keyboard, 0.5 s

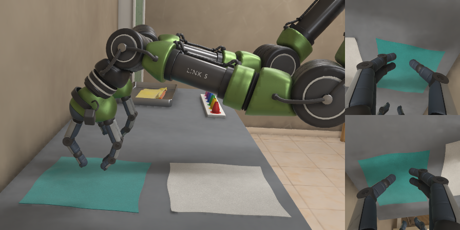R -136 293 846, 0 100 0, 99 0 -11, 28, tips 0 -23 146, 12 22 146, -12 22 146. L -144 294 653, 0 100 0, -100 0 -3, 28, tips 0 23 145, 12 -21 146, -12 -22 146. Base. Camera 397, 1 28 96, 100 -5 0

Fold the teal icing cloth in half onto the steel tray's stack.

R> a17 f31 w9 L> a19 f29 w7 e1 x1
